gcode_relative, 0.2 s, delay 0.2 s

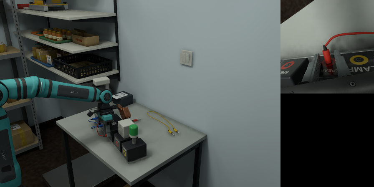R 562 -171 52, -11 -18 -98, 40 89 -21, 30. Base. Camera -305 -1092 816, 73 57 -38, 61 -79 -2

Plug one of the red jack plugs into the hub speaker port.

G91 G1 X-3.0 Y2.6 Z7.3 A0.2 B-0.3 C0.0 S30.6
